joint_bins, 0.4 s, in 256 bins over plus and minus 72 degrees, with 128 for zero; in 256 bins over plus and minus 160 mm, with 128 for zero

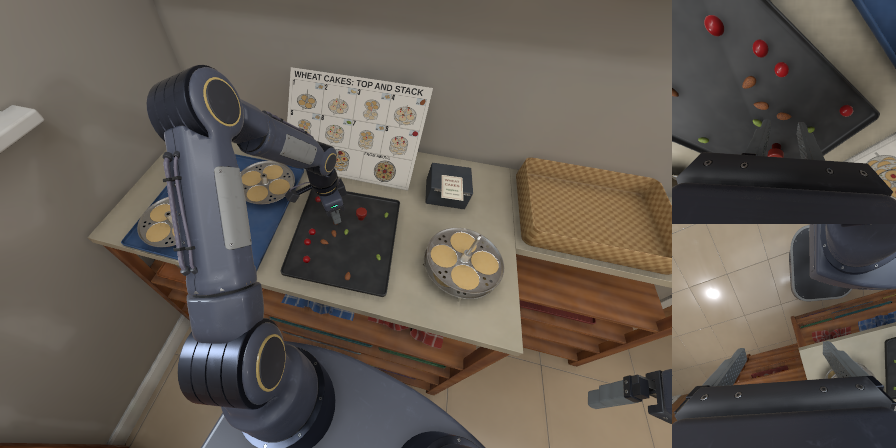R joints 8 -20 -3 126 -22 71 -4, 243 -314 266, 0 0 -100, 0 100 0, 110. L joints 19 42 7 96 -28 35 -36, 512 282 50, 13 -12 -98, 68 73 0, 37. Torso joints 514. Base. Head 27 54. Camera 37 33 739, 52 27 -81, 45 -89 0

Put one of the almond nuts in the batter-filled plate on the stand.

128 128 128 128 128 128 128 255 127 135 125 127 126 122 131 87 128 128 128 128 128 128
